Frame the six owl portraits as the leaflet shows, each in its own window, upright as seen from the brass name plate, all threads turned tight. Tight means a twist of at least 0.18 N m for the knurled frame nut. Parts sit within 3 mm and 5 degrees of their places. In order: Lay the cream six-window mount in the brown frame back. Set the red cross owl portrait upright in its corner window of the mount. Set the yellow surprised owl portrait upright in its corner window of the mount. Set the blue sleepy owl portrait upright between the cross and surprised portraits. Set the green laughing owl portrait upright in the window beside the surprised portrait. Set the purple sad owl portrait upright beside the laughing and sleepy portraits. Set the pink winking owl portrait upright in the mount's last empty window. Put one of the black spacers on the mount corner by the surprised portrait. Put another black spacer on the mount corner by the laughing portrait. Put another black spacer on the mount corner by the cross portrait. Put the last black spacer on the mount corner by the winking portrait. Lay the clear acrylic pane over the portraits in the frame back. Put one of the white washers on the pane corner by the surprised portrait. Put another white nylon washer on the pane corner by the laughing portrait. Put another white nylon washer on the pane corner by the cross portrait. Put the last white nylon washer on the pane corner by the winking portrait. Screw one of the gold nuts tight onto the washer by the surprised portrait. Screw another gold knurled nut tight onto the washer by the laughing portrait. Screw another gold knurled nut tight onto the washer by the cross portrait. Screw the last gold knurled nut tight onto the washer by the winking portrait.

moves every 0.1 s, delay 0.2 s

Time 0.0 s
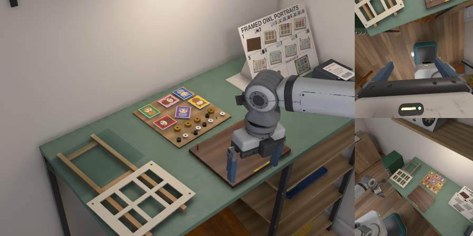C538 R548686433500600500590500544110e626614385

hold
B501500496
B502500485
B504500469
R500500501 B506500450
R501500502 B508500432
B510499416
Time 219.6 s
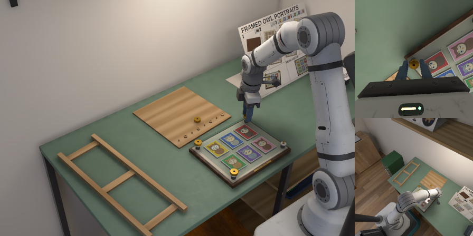C538 R568748563500600500534500406031e592628498

R500500500500437500500
R500500500500438500500
R500500500500438500500
R500500500500437500500
R500499500500437500500
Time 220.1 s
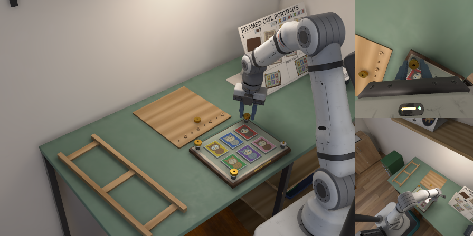C538 R568749563500600500598500479031e592628498

R500499500500438500500
R500500500500438500500
R500500499500437500500
R500500500500437500500
R500500500500437500500
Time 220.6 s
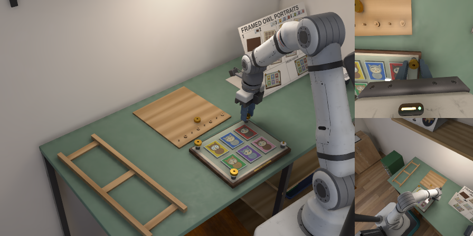C538 R568749563500600500561500579031e592628498

R500500500500438500500
R500500500501438500500
R500499500501437500500
R500499499500437500500
R500500500500437500500
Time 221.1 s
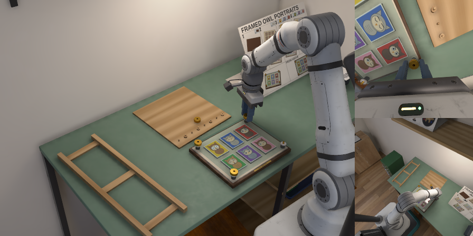C538 R568749563500600500446500584031e592628498

R500500500500438500500
R501500500500442500482
R500500500500462500500
R500500500
hold
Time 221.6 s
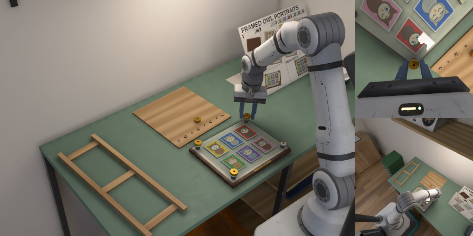C538 R568749563500600500400500501031e592628498

R500500500500500500500
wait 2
R500500500500525500500
R500500500500550500500
R500500500500562500500
R500500500500562500500
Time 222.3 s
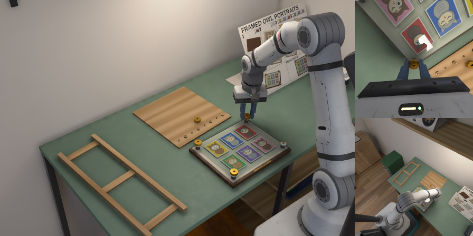C538 R568749563500600500401500510025e592628498

R500500500500562500500
R500500500500563500500
R500500500500563500500
R500500500500563500500
R500500500500563500500
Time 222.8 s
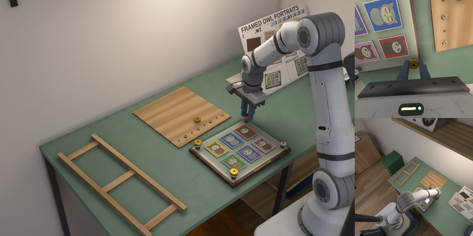C538 R568749563500600500466500594025e592628498

R500500500500562500500
R500500500500562500500
R500500500500563500500
R500500500500563500500
R500500500500563500500
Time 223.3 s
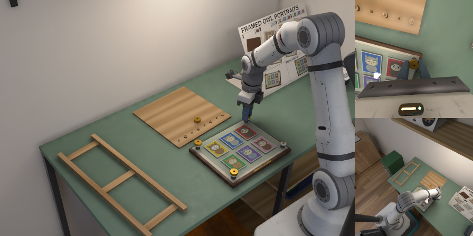C538 R568749563500600500569500572025e592628498

R500500500500563500500
R500500500500563500500
R500500500500562500500
R500500500500562500500
R500500500500563500500
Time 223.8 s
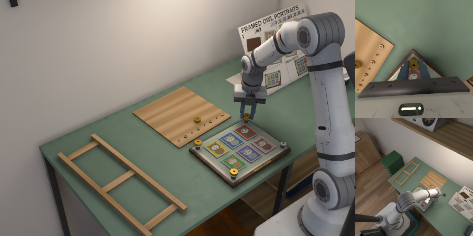C538 R568749563500600500595500468025e592628498

R500500500500563500500
R500500500500563500500
R500500500500562500500
R500500500500562500500
R500500500500559500510
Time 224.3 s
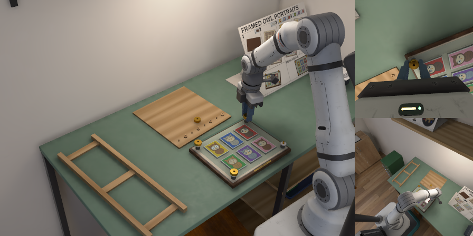C538 R568749563500600500513500401025e592629498

R500500500500538500506
R500500500500515500500
hold
R500499500500496500500
R500499500500475500500
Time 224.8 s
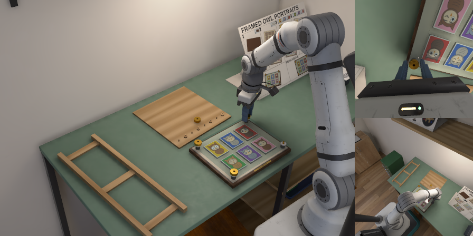C538 R568749563500600500448500414031e592629498

R500500500500452500500
R500500499500440500500
R500500499500438500500
R500499500500437500500
R500500500500437500500
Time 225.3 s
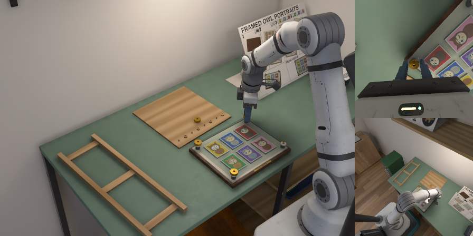C538 R568749563500600500513500401031e592628498

R500500500500437500500
R501500500500438500500
R501500500500438500500
R500500500500437500500
R500500500500437500500
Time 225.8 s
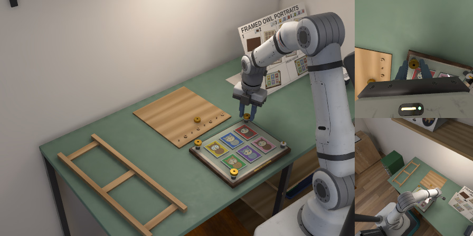C538 R568749563500600500595500468031e592628498

R500500500500438500500
R500500500500438500500
R500499500500437500500
R500499500500437500500
R500500500500437500500
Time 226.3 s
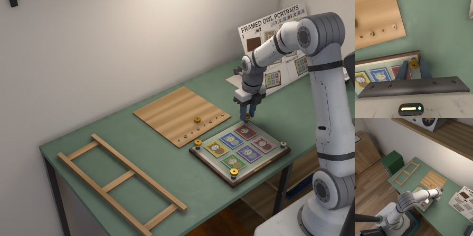C538 R568749563500600500570500572031e592628498

R500500500500437500500
R500500500500438500500
R500500500501438500500
R500500499501437500500
R500499499500437500500
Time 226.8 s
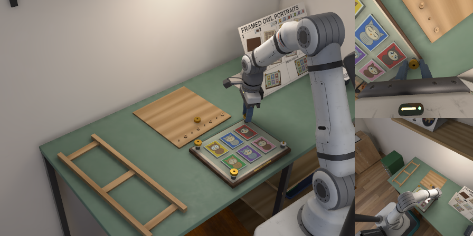C538 R568749563500600500466500594031e592628498

R500499500500438500500
R500500501500438500500
R500500500500441500482
R500500500500462500500
R500500500500485500500
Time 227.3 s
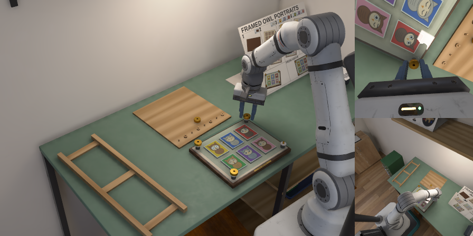C538 R568749563500600500401500510031e592628498

hold
hold
hold
R500500500500504500500
R500500500500525500500
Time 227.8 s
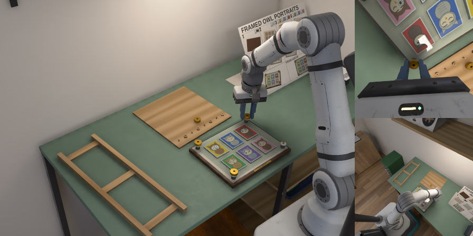C538 R568749563500600500401500487025e592629498

R500500500500548500500
R500500500500560500500
R500500500500562500500
R500500500500563500500
R500500500500563500500
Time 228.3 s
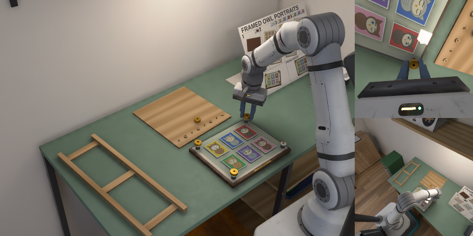C538 R568749563500600500421500561025e592628498

R500500500500563500500
R500500500500562500500
R500500500500562500500
R500500500500563500500
R500500500500563500500
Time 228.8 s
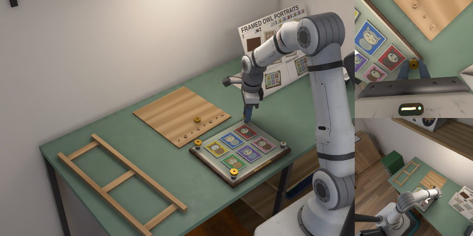C538 R568749563500600500520500598025e592628498

R500500500500563500500
R500500500500563500500
R500500500500562500500
R500500500500562500500
R500500500500563500500
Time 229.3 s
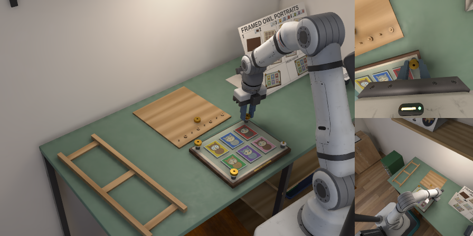C538 R568749563500600500597500524025e592628498

R500500500500563500500
R500500500500563500500
R500500500500563500500
R500500500500563500500
R500500500500563500500
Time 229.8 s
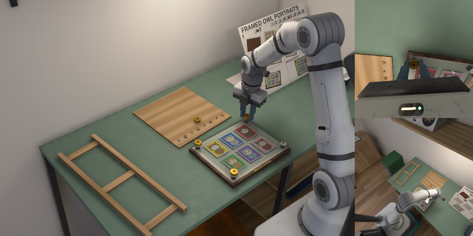C538 R568749563500600500564500423025e592629498

R500500500500563501500
R500500500500563501500
R501500500500560500500
R501500500500540499500
R500500500
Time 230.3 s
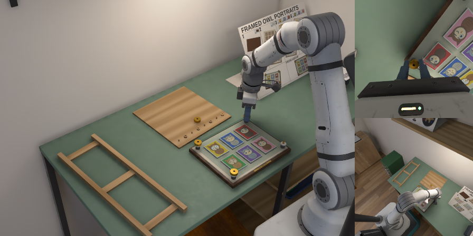C538 R568749563500600500470500404025e592628498

R500500500500504500500
hold
R500500500500502500510
R500500500500502500508
hold
hold
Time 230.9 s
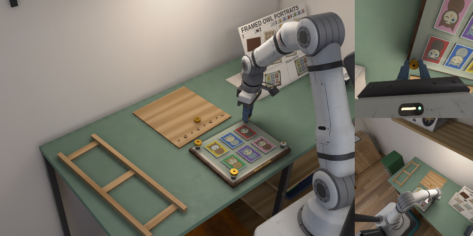C538 R568749563500600500449500414029e592629498

R499497500500499500500
R498485500500496500500
R494474500500491500500
R484477501500476501500
R474489502500460500500
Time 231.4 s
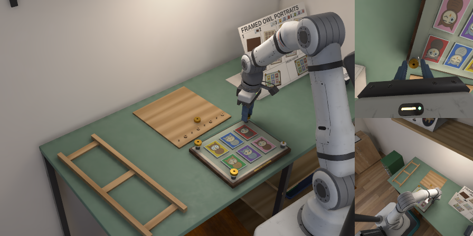C538 R567745563500600500451500413032e593627495

R469497503500451500500
R468500502500450500500
R469499501500450500500
R469500502500450500500
R469500503500450500500
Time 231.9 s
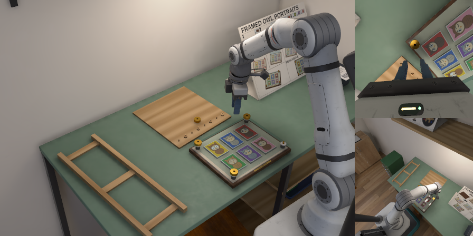C538 R553741564500600500524500403032e587629496

R469500502500450501500
R469500502500450501500
R468500502500450500500
R468500502500450500500
R469501502500451500500
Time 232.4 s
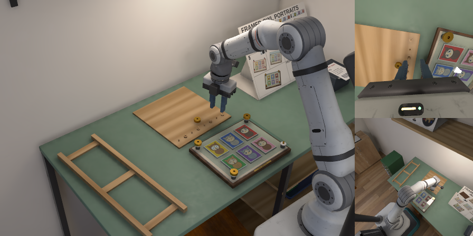C538 R537741565500600500591500458032e578634499

R473505502500456500500
R477511502500463500500
R486517501500477501500
R495519500
R500512500
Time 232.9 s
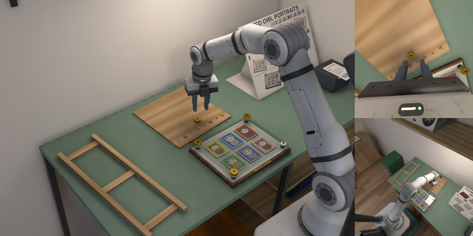C538 R523744567501600500594499533032e571640503

hold
R500500500
hold
R500501500
R500509500
R500517500
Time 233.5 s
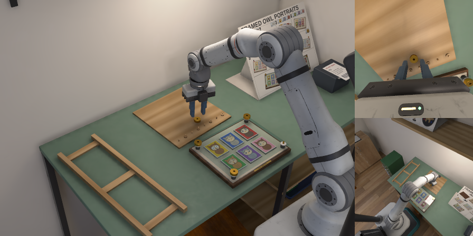C538 R522748567500600500593500536032e570641504

R501519500
R501515500
R501509499
hold
hold
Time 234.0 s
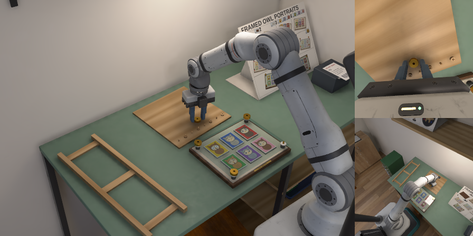C538 R523755567500600500593500536032e568644506

hold
R500500500500500500481
hold
hold
hold
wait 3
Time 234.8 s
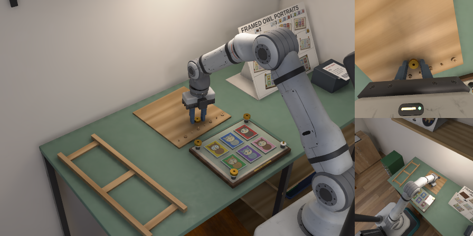C538 R523756567500600500593500536029e568644506

hold
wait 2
R500483500
R502466499500497500500
R516459492500483500500
R531467484500467500500
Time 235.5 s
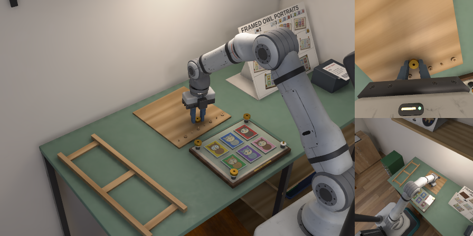C538 R522752567500600500593500536025e570641504

R543480478500455500500
R548492475500449499500
R551499474500446499500
R551500475500445499500
R551500475500445500500
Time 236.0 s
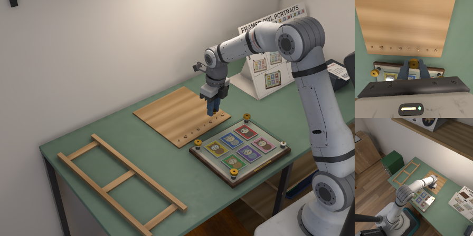C538 R541741557500600500549500587025e584628492

R550500474500445500500
R550499474500445499500
R550499475500445499500
R550499475500445499500
R550500475500446500500
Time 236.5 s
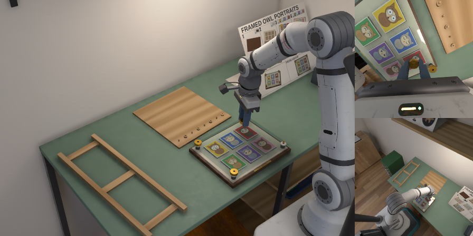C538 R567741543500600500454500589025e598619479

R550500475500447500500
R546500477500450499500
R534505482500462499500
R520509489500476499500
R509507496500489500500
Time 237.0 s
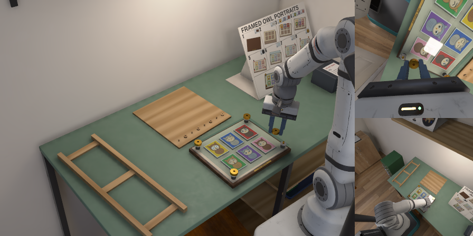C538 R592741530500600500401500517025e607615467

hold
hold
hold
hold
hold
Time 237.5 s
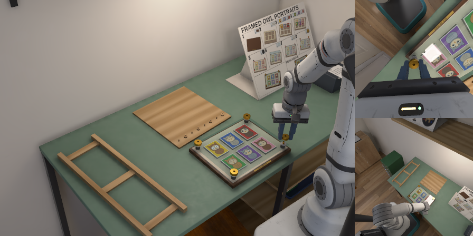C538 R595743528500600500400500503025e608615467

R499505501
R499510501
R499510501
R500506501
R500505500
R500505500
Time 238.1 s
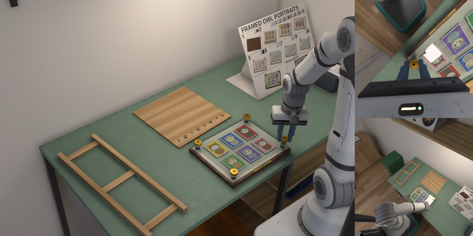C538 R595746528500600500400500503025e607616470

R500504500
hold
hold
R500501501500523500500
R500501500500546500500
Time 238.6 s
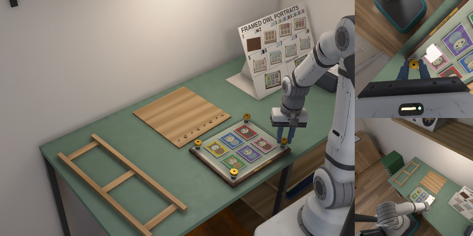C538 R595748528500600500400500503025e606616472

R501501500500557500500
R501501500500558500500
R501501500500559500500
R500501500500559500500
R500501500500559500500
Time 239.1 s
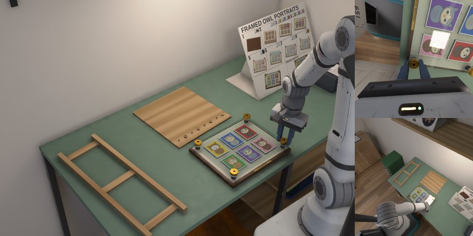C538 R595748528500600500434500575025e607616472

R500501500500558500500
R500501500500558500500
R500501500500559500500
R500501500500559500500
R500501500500559500500
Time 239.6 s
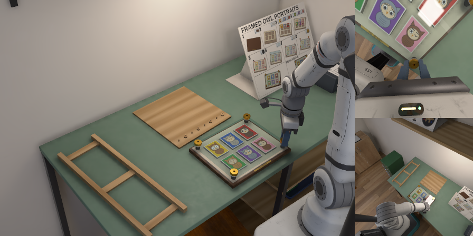C538 R595748528500600500521500598025e607616472

R500501500500559500500
R500501500500558500500
R500501500500558500500
R500501500500559501500
R500501500500559501500
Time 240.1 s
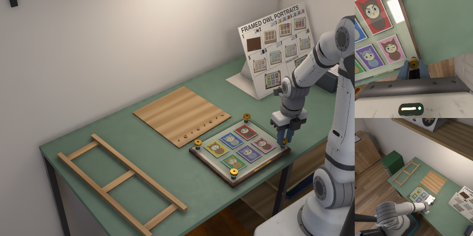C538 R595748528500600500598500522025e606616471

R499501500500559500500
R500501500500558500500
R500501501500558501500
R500501501500559500500
R500501501500559500500
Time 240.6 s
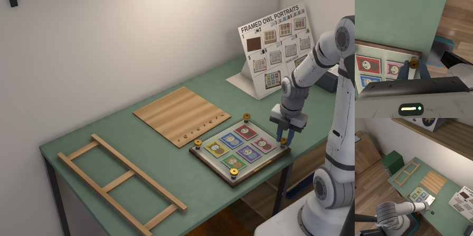C538 R595748528500600500569500427025e606616472

R500501501500559500500
R500501501500559500500
R500501501500558500500
R500501501500555500510
R500501501500536500506
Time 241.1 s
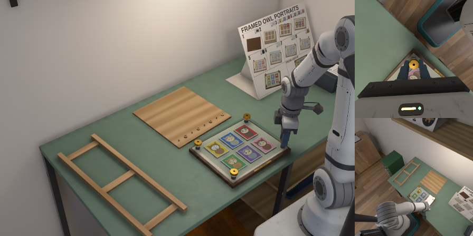C538 R595748528500600500472500404025e606616472

hold
hold
R500500500500496500500
R500500499501476500500
R500500499500453500500
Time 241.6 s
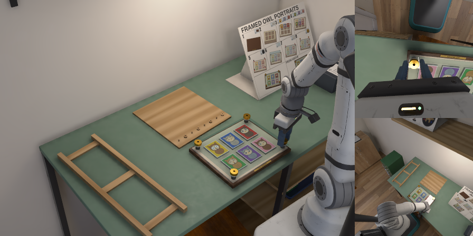C538 R595748528500600500435500424031e606617472

R500499499500440500500
R500499500500438500500
R500500500500437500500
R500500499500437500500
R500500500500437500500
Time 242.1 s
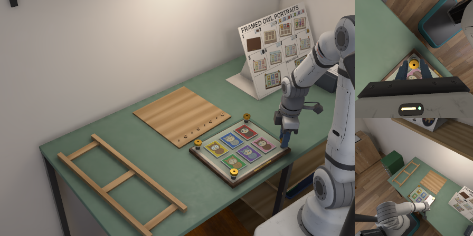C538 R595748528500600500519500402031e606616472

R501500500500438500500
R501500500500438500500
R500500500500437500500
R500500500500437500500
R500500500500437500500
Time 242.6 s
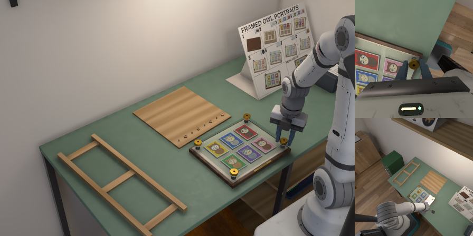C538 R595748528500600500597500474031e606616472

R501500500500438499500
R501500500500438499500
R500500500500437500500
R500500500500437500500
R500500500500437500500
